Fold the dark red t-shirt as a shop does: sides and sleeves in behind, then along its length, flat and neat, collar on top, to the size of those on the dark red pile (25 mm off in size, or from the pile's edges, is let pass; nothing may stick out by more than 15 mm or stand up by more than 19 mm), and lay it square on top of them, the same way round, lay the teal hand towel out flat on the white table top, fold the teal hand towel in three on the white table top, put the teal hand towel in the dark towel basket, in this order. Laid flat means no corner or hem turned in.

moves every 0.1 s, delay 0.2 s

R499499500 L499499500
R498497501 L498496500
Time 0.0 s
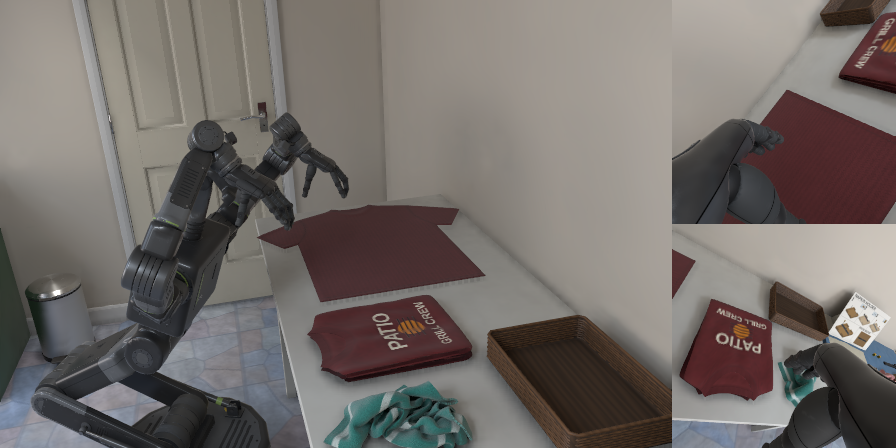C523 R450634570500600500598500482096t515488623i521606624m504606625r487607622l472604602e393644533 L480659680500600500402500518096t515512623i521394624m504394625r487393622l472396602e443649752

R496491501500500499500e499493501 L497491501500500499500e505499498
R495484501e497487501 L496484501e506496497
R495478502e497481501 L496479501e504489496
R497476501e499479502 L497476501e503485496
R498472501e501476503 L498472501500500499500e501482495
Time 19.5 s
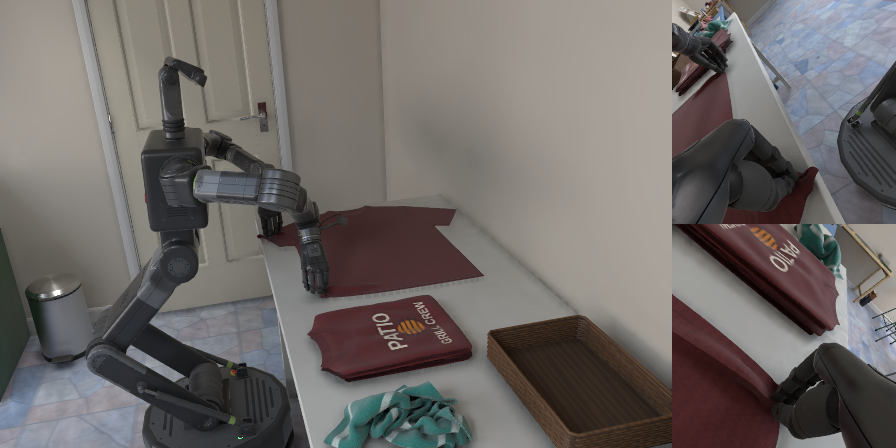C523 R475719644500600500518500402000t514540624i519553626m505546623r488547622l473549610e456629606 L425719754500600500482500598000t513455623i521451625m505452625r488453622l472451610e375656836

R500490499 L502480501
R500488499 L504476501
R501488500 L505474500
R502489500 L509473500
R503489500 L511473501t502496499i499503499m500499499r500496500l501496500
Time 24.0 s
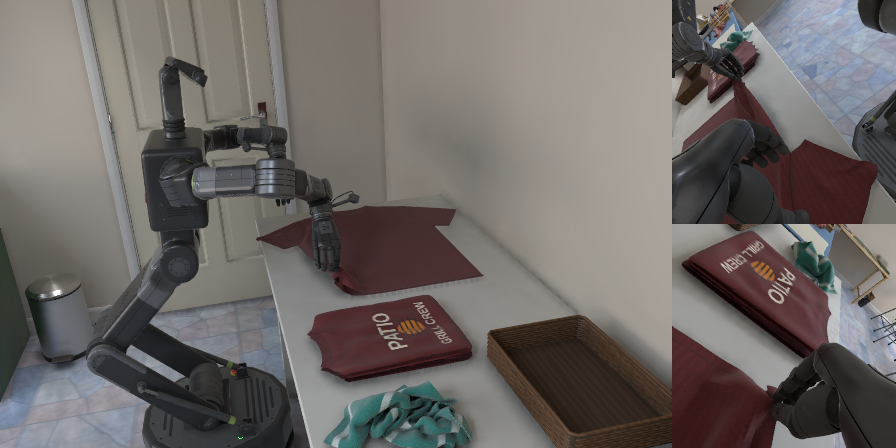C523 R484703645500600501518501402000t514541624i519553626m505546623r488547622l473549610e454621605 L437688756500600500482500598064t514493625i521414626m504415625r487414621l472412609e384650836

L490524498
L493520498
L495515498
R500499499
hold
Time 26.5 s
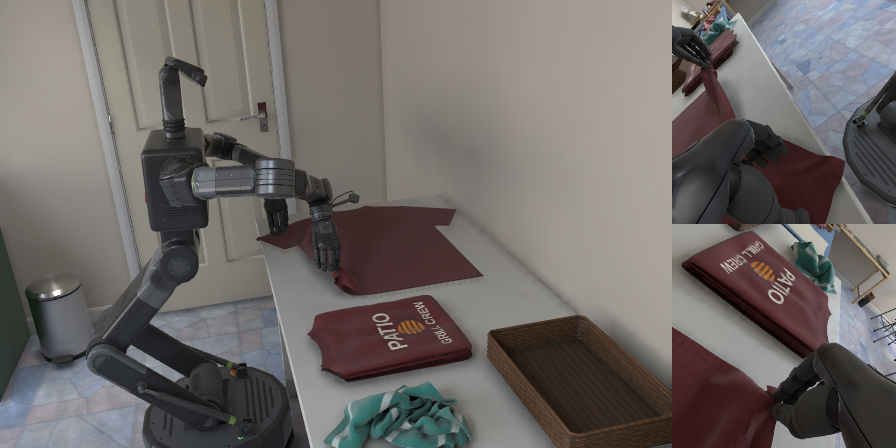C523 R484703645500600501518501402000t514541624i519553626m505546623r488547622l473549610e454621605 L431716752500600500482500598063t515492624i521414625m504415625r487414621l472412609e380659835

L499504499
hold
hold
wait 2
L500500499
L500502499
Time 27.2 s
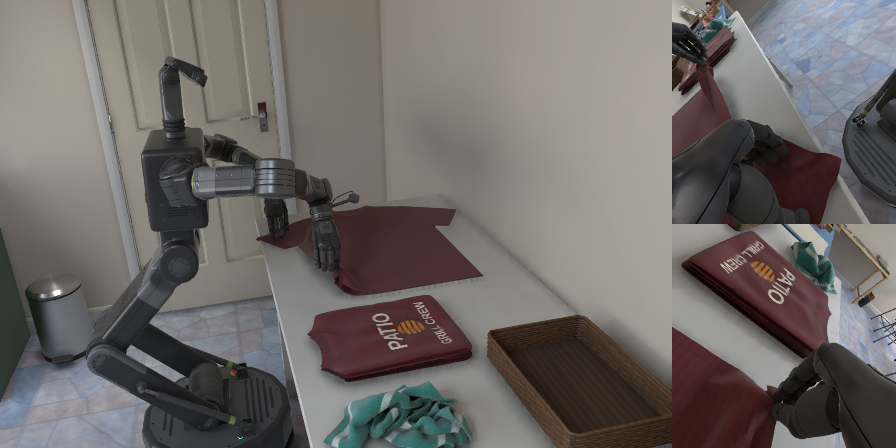C523 R484703645500600501518501402000t514541624i519553626m505546623r488547622l473549610e454621605 L431718752500600500482500598063t515492624i521414625m504415625r487414621l472412609e380660834

L500503500
L499502500
L499502500
L499503500
Li500500501
Lt500499500
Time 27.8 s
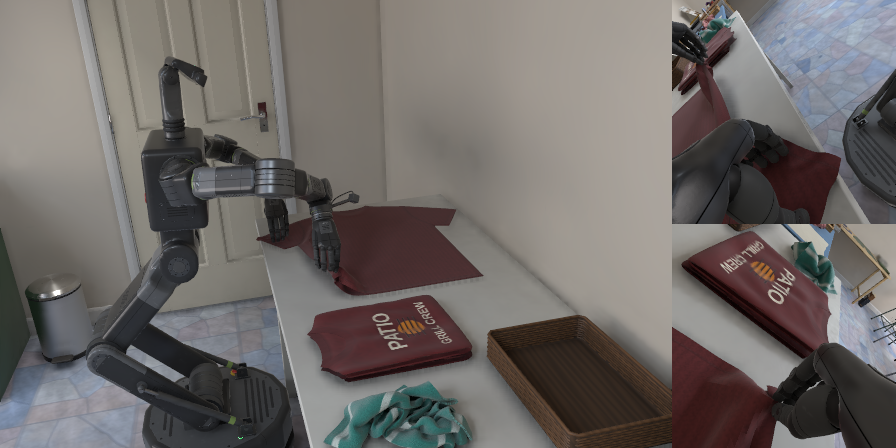C523 R484703645500600501518501402000t514541624i519553626m505546623r488547622l473549610e454621605 L431719751501600500482500598063t515492624i521415625m504415625r487414621l472412609e380660834

Lm500499501
L499502500
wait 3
Lt500494500i500503499m500505500r500505500l500505500
hold
Li500504500m500505500r500505500l500504500
Lt500495500i500505500m500505500r500505500l500504500
Lt500495500i500505500m500505500r500505500l500504500
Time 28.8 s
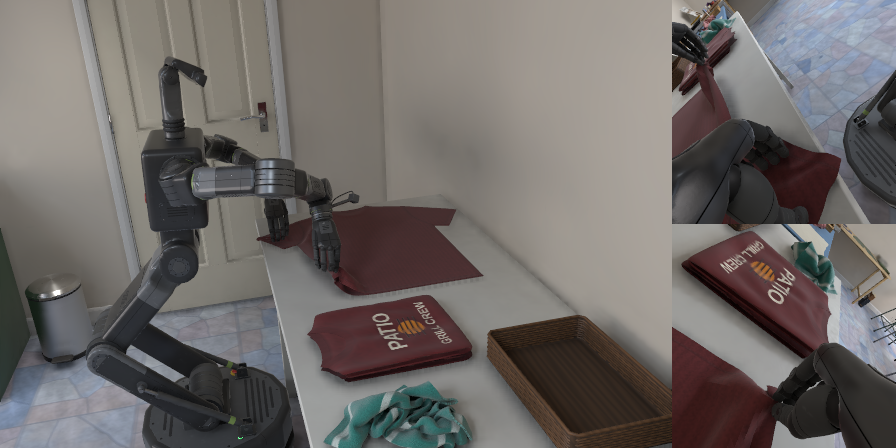C523 R484703645500600501518501402000t514541624i519553626m505546623r488547622l473549610e454621605 L431719751501600499482501598057t515489624i521418625m504418625r487418621l473417609e380660834

Li500505500m500505500r500505500l500504500
Lt500495500i500505500m500505500r500505500l500504500
Li500505500m500505500r500505500l500504500
Lt501495500i500505500m500505500r500505500l500504500
L500503501t501495500i500505500m500505500r500505500l500504500
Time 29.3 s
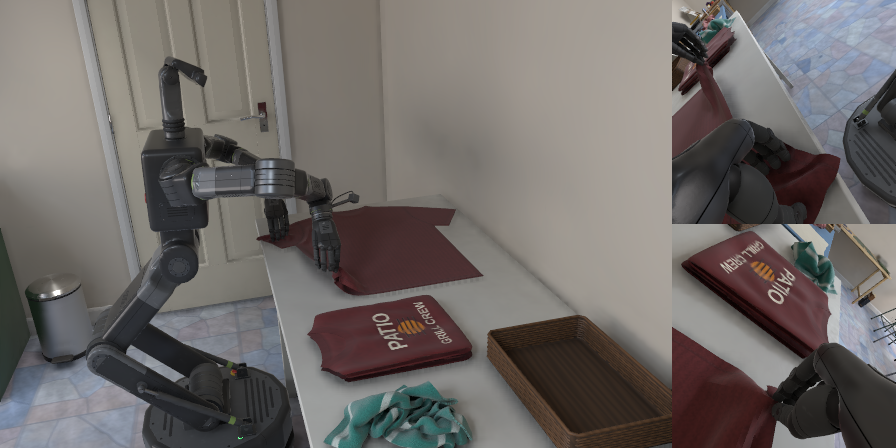C523 R484703645500600501518501402000t514541624i519553626m505546623r488547622l473549610e454621605 L431719751501600500482501598047t514485624i521424625m504425625r487426621l472423609e380660834

Lt501495500i500505500m500505500r500505500l500504500
L499502501t500495500i500505500m500505500r500505500l500505500
Lt500495500i500505500m500505500r500505500l500505500
Lt500495500i500505500m500505500r500505500l500505500
Lt500494500i500505500m500505500r500505500l500505500
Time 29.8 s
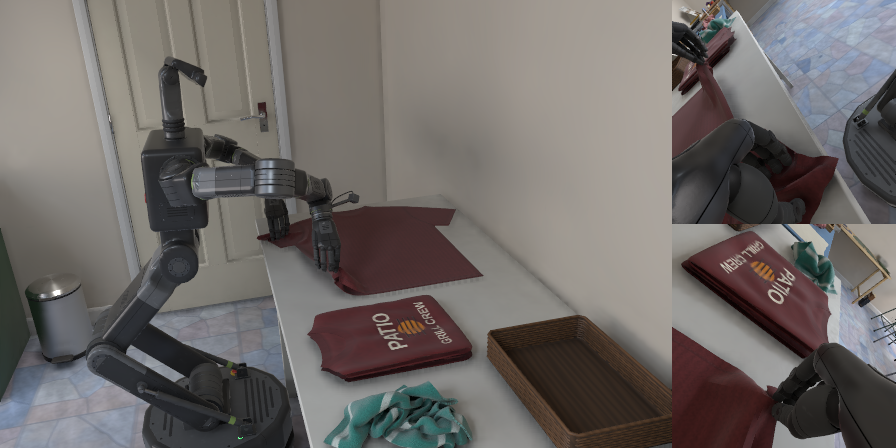C523 R484703645500600501518501402000t514541624i519553626m505546623r488547622l473549610e454621605 L431719751501600500482500598036t515481624i521430625m504431625r487433621l472429609e380660834

Li500505500m500505500r500505500l500505500
Lt501494500i500505500m500505500r500505500l500506500
Lt501494500i500505500m500505500r500505500l500506500
Lt501494500i500505500m500506500r500505500l500506500
Lt500493500i500505500m500506500r500505500l500506500
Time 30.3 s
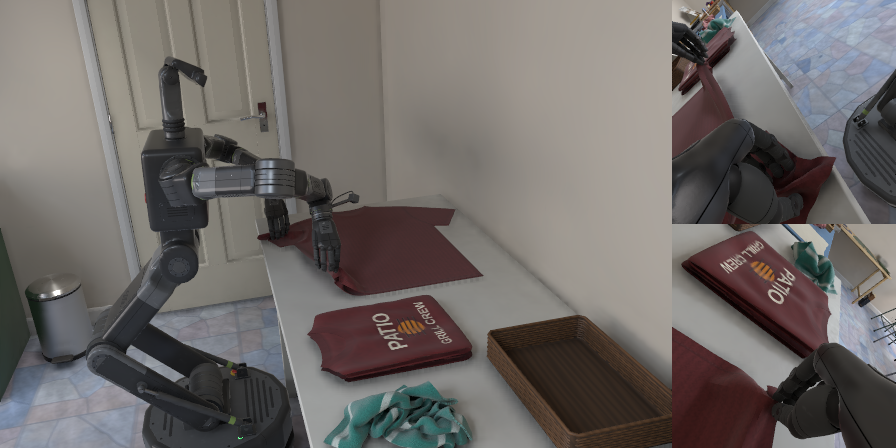C523 R484703645500600501518501402000t514541624i519553626m505546623r488547622l473549610e454621605 L431719751501600500482500598023t515475625i521438625m504437626r487442621l472439609e380660834

Lt500493500i500505500m500506500r500505500l500506500
Lt500493500i500505500m500506500r500505500l501506500
Lt500493499i500506500m500507499r500505500l501506500
Lt500492499i500506500m500507499r500505500l500505500
L499502501t500493499i500506499m500507499
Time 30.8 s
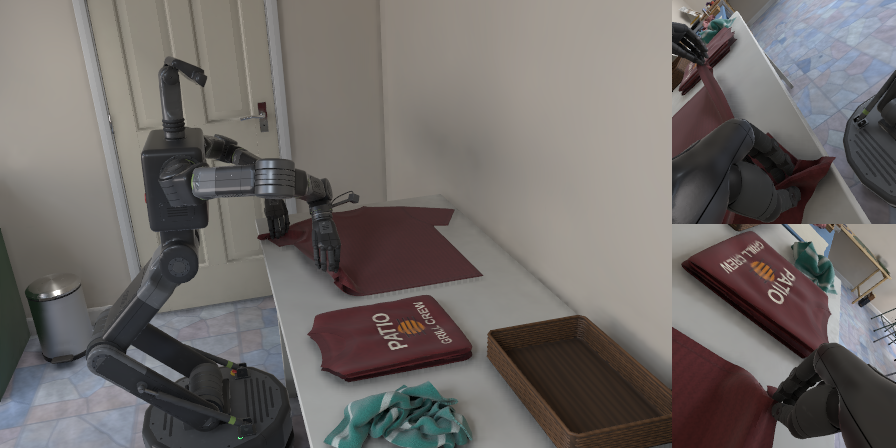C523 R484703645500600501518501402000t514541624i519553626m505546623r488547622l473549610e454621605 L431719751501600500482501598009t515468625i521445626m504443626r487449622l472447610e380660834

Lt500493499i500507498m500504499
Lt501490497m501504498
Lt502478492i498513495m501507496
Lt504468486i498519492m501510495
L499503501t504466484i498520491m501510495
hold
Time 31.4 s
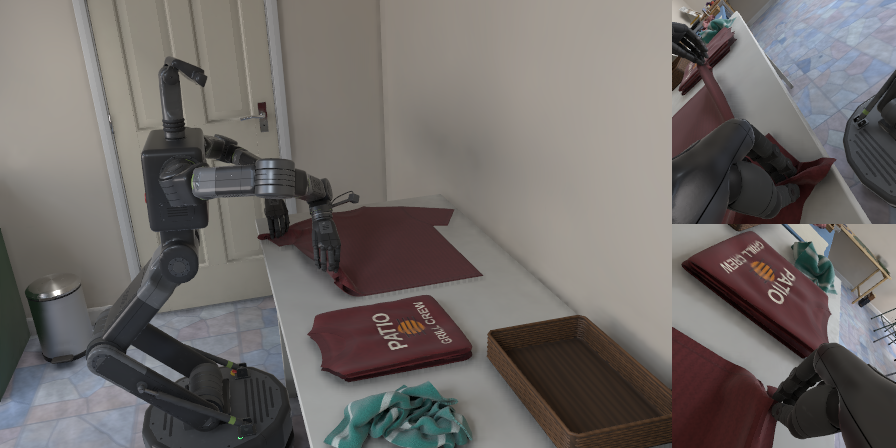C523 R484703645500600501518501402000t514541624i519553626m505546623r488547622l473549610e454621605 L431719751501600500482501598003t515465625i521448626m504448626r487452622l472451610e380660834

L499502501i500520491
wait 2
Lm500510495
hold
Lt504466484
hold
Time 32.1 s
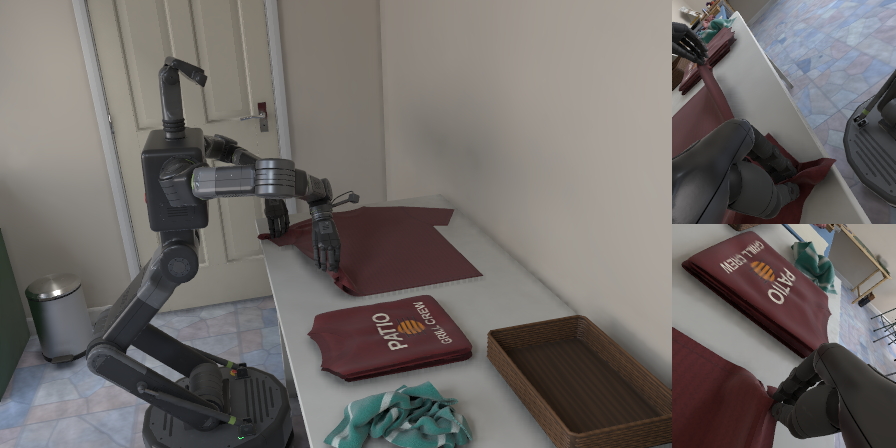C523 R484703645500600501518501402000t514541624i519553626m505546623r488547622l473549610e454621605 L431719751501600500482501598002t515465625i521448626m504448625r487452622l472451610e380660834

L499503501
hold
hold
hold
L499502500
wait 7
L499497501
L499493501
L500486501501500500500
L502480501
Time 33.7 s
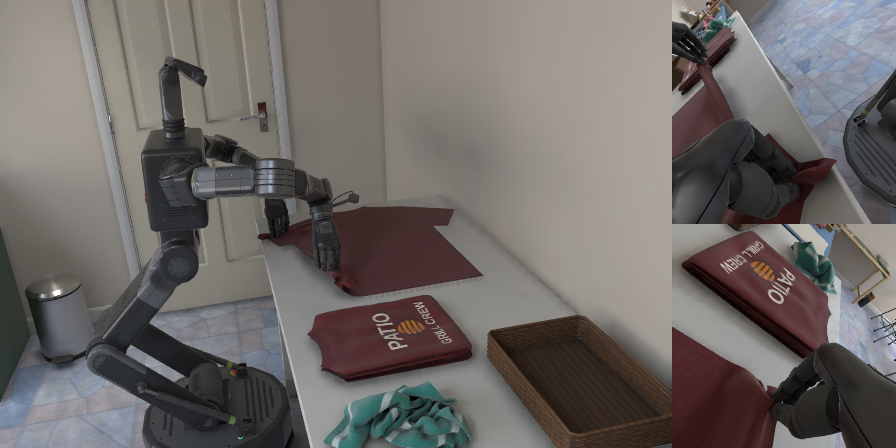C523 R484703645500600501518501402000t514541624i519553626m505546623r488547622l473549610e454621605 L431719751500600500482500598002t515465625i521448626m503448626r487452622l472451610e380660834

L504476501
L506474501500500501500
L509472501
L512472502
L515474502
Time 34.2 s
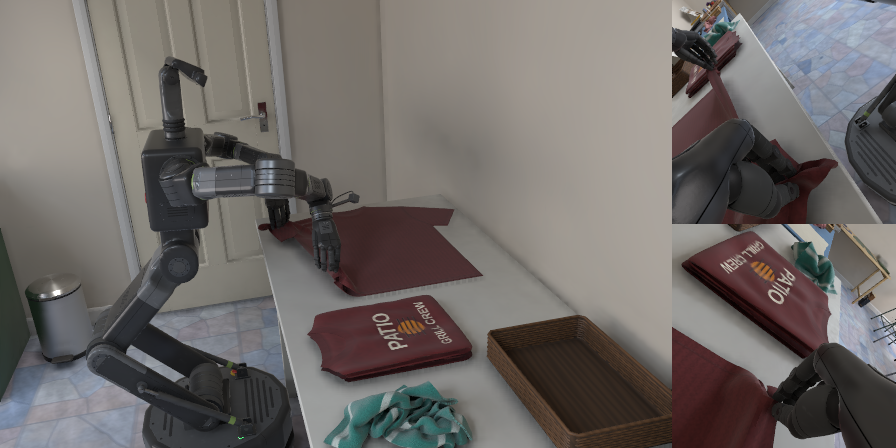C523 R484703645500600501518501402000t514541624i519553626m505546623r488547622l473549610e454621605 L433709752500600500482500598002t515465625i521448626m503448626r487452622l472451610e381657835

L516475503
L517477503
L518479502
L519482503
L521483503
